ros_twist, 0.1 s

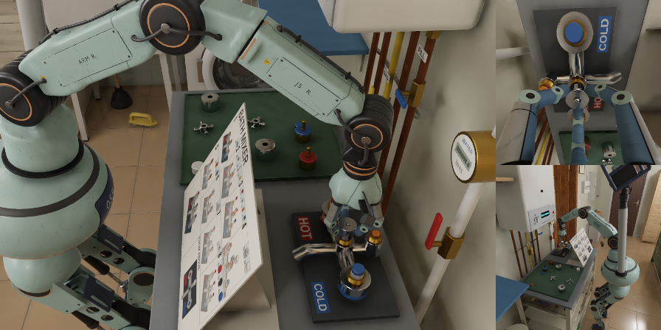R 581 -209 123, 0 0 -100, -86 51 0, 30, tips 0 -24 146, 18 10 147, -22 12 146. Base. Camera 349 -807 827, 4 75 -66, 100 -6 0

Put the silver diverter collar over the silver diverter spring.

twist: {linear: {x: 0.001, y: 0.000, z: -0.013}, angular: {x: 0.00, y: 0.00, z: 0.00}}
gripper: {position: 0.015}
thumb: {thumb_x: 0.000, thumb_y: 0.000, thumb_z: 0.000}
index: {index_x: 0.000, index_y: 0.000, index_z: 0.000}
middle: {middle_x: 0.000, middle_y: 0.000, middle_z: 0.000}
cmd_vel: {linear: {x: 0.000, y: 0.000}, angular: {z: 0.00}}
